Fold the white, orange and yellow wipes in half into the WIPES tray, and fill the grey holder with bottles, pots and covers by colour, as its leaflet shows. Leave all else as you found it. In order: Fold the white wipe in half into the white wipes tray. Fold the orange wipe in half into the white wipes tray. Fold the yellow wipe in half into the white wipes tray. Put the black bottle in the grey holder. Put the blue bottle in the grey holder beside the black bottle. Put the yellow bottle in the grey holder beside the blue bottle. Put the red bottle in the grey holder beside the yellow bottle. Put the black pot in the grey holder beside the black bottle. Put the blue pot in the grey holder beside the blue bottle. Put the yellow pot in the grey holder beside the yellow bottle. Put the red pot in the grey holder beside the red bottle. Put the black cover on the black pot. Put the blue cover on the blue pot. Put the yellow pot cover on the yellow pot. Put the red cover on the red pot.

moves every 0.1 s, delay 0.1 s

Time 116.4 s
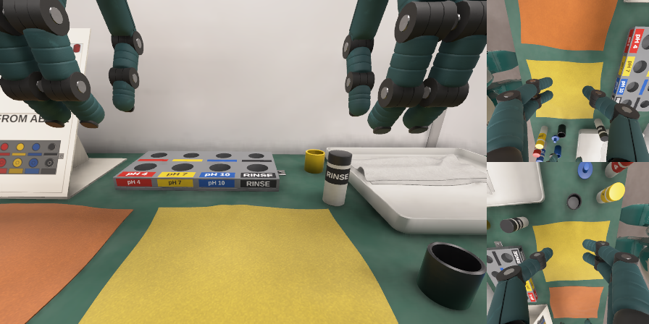C519 R525503296500600500494500400045t500468646i512530647m488531647e599443285 L473503298500600500506500600045t500531645i512469647m488469647e399440286 E500520

B491540498
B491540498
B491539498
B491538498
B492537499
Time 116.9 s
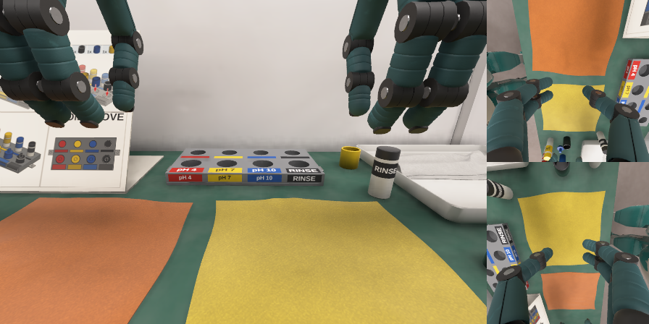C519 R525503296500600500494500400045t500468646i512530647m488531647e599443285 L473503298500600500506500600045t500531645i512469647m488469647e399440286 E500520

B492536499
B492535498
B492534498
B493532499
B493530499
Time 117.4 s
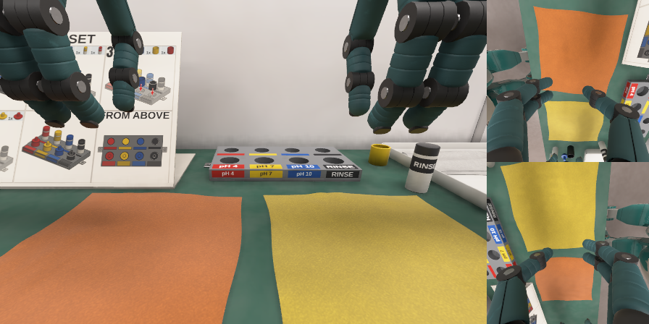C519 R525503296500600500494500400045t500468646i512530647m488531647e599443285 L473503298500600500506500600045t500531645i512469647m488469647e399440286 E500520

B493529499
B494527499
B494525499
B495524499
B495522499
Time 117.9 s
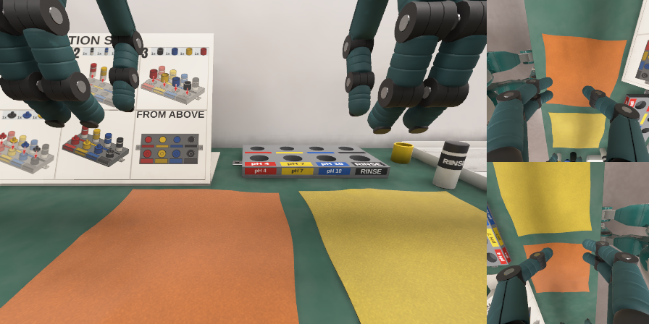C519 R525503296500600500494500400045t500468646i512530647m488531647e599443286 L473503298500600500506500600045t500531645i512469647m488469647e399440286 E500520

B496519499
B496517499
B496515499
B497512499
B498510500
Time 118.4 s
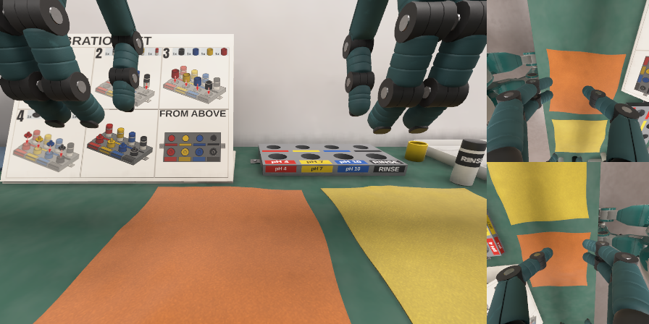C519 R525503296500600500494500400045t500468646i512530647m488531647e599443285 L473503298500600500506500600045t500531645i512469647m488469647e399440286 E500520

B498508500
B499505500
B499503500
hold
hold
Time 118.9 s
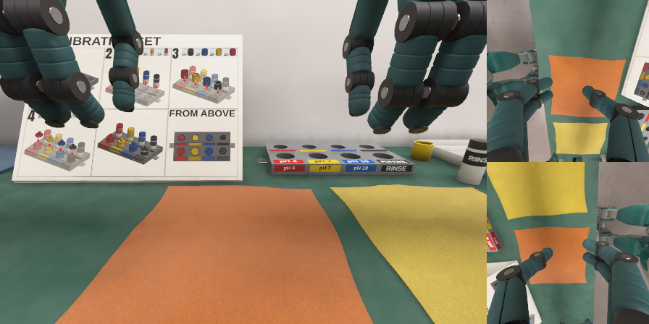C519 R525503296500600500494500400045t500468646i512530647m488531647e599443285 L473503298500600500506500600045t500531645i512469647m488469647e399440286 E500520

hold
R499508499 L499508499
R497517497 L499517498
R496523495 L498524497
R495526495 L497527496
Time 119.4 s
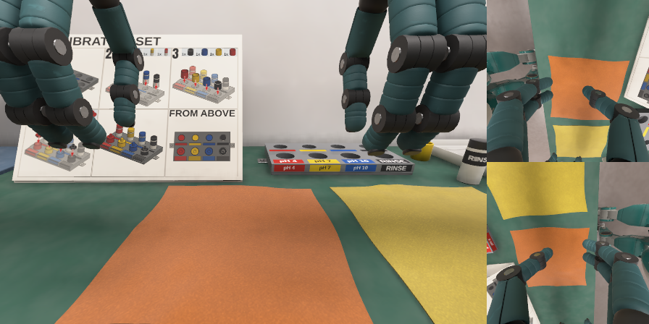C519 R524508295500600500494500400045t500468646i512530647m488531647e598445286 L473508298500600500506500600045t500531645i512469647m488469647e399442286 E500520

R495529495 L497530495
R495531494 L497532495499500500500
R495532494 L498533496
R495532494 L498532496
R495530494e493515506 L497530495e500513502
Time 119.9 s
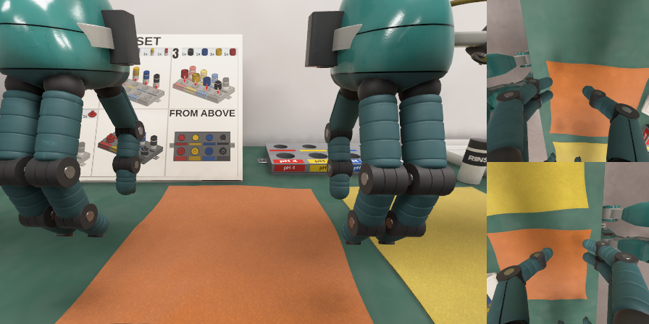C519 R522524292500600499494499400045t500468646i512530647m488531647e595453290 L472525296500600499506501600045t500531645i512469647m488469647e398451288 E500520

R495528494e494514505 L497528495500501500500
R496524495499501501500e496514503 L498524497
R497520497 L499521498
R498514498500500500500 L499514499
R499508499 L499509499
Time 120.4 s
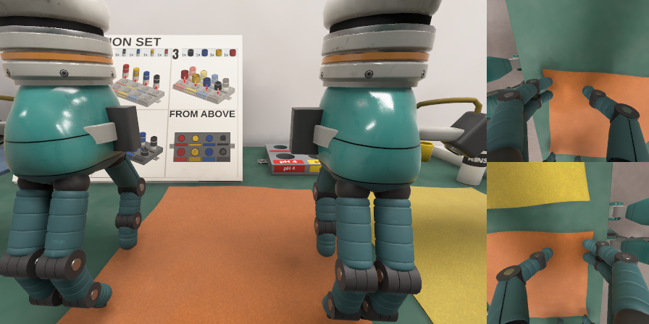C519 R519538290500600498493498400045t500468646i512530647m488531647e592462292 L470538294500600499507501600045t500531645i512469647m488469647e398458289 E500520

R500505500 L500506500
R500506500 L500506500
R500506500 L500506500
R500506500 L500505500
Rm500499500 L500503500
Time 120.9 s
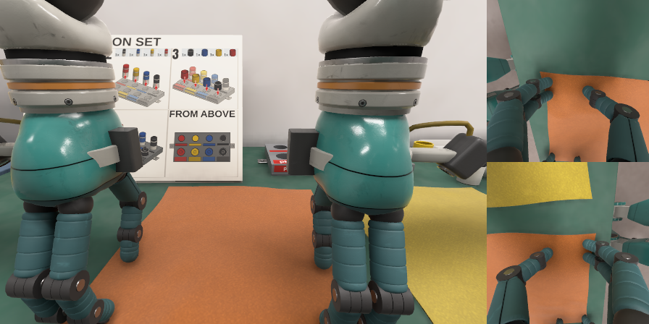C519 R519540290500600499494499400045t500468646i512530647m488531647e591464293 L470541294500600499507501600045t500531645i512469647m488469647e398461290 E500520

Rm500499500
Rt500501500
Ri500501500
Rt500504500i500496500m500495500 Lt500496500i500504500m500504500
Rt500505500i500495500 Lt500495500i500505500m500505500
hold
Rt500505500i500495500m500495500 Lt500499500i500505500m500505500
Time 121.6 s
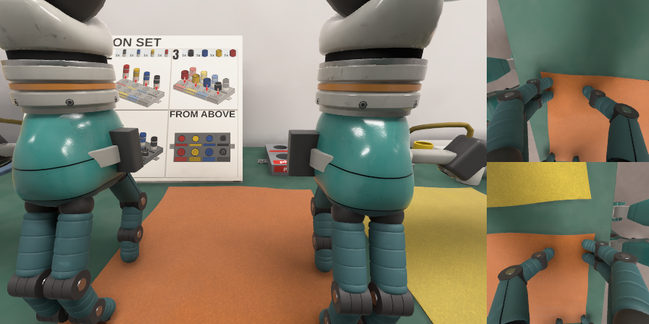C519 R519541290500600498494498400040t500471646i512528647m488529647e592464293 L470541294500600499507501600043t500531646i512470647m488471647e399461290 E500520

Rt500505500i500495500m500495500 Lt500501500i500506500m500505500
Rt500505500i500495500 Lm500505500
Rt500505500i500498500m500495500 Li500506500m500506500
Rt500506500i500499500m500494500 Lt500499500i500506500
Rt500506500m500499500 Lt500499500i500501500m500506500
Rt500506500 Lt500493498i500506498m500506498
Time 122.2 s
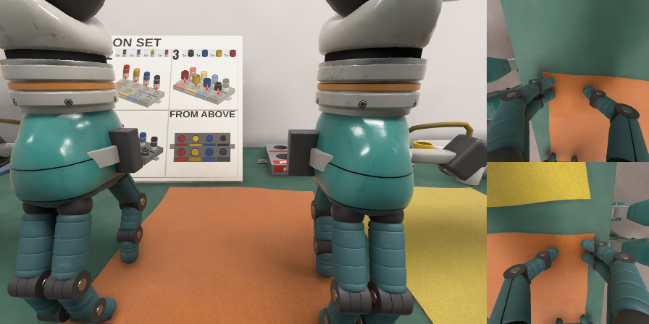C519 R519541290500600498494498400034t500477646i512528647m488528647e592464293 L470541293500600498507502600042t500532646i512472647m488473647e399461290 E500520

Rt500507499 Lt500480494i500516495m500516495
Rt500507499m500498499 Lt500470488i500524491m500525491
Rt500507499m500498499 Lt500472487i500524491m500526490
Rt500506500m500499500 Lt500481491i500518494m500519493
Rt500505500i500499500 Lt500488496i500513496m500513496
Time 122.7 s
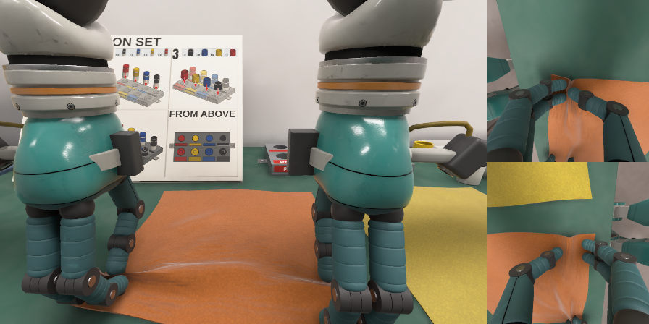C519 R519540290500600498494498400028t500484646i512529647m488530647e592464293 L470542294500600499507501600000t500506636i512493640m488493640e399461290 E500520

Rt500506500 Lt500488496i500512496m500513496
Rt500506500 Lt500486494i500513495m500514495
Rt500507499 Lt500485493i500514494m500515493
Rt500508499 L500501500t500484492i500515494m500516493
Rt500508499 Lt500484491i500516493m500517492
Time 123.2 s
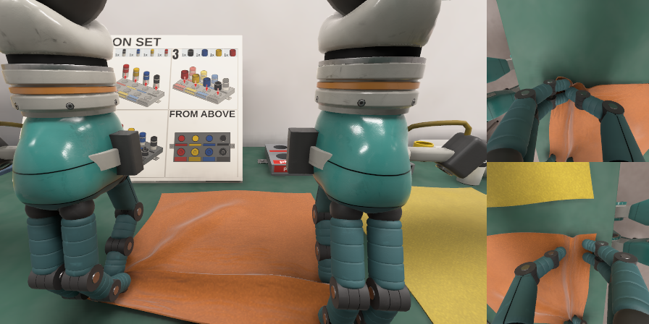C519 R519540290500600499493499400024t500489647i512529647m488531647e592464293 L470542294500600499507501600000t500505639i512495642m488495643e399461290 E500520

Rt500507499m500499500 Lt500483491
Rt500507497i500495499m500495499 Li500516492m500518491
Rt500519489i500484496m500484496 Lt500482490
Rt500527481i500476492m500476492 Li500517491m500519490
Rt500524483i500476492m500476492 Lt500482489
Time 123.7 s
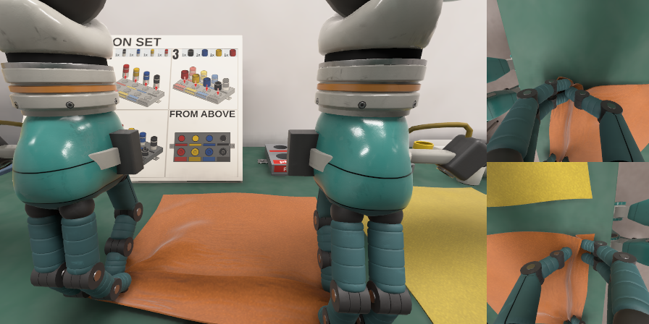C519 R519541290500600499494499400007t500501643i512525646m488526646e592464293 L470542294500600499507501600000t500505640i512496643m488495644e399461290 E500520

Ri500478492m500480493
Rt500517488 Lt500481489
hold
hold
R501496502 L500496501
R501489503t500518487i500477492m500480493 L500489501
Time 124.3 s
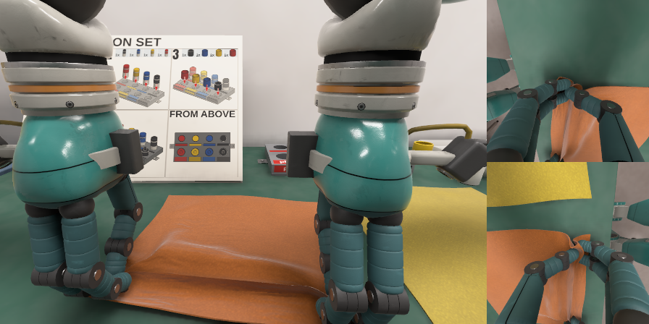C519 R519541290500600498494498400000t500507639i512522645m488520645e591464293 L470542294500600499507501600000t500504640i512496643m488495644e399461290 E500520

R501484503 L500484501i500518491m500519490
R500481503 L500482502
R500479504 L500480503
R501478506t500519486i500477491m500480492 L500478504t500480488m500520489
R501478508 L501478506i500518490
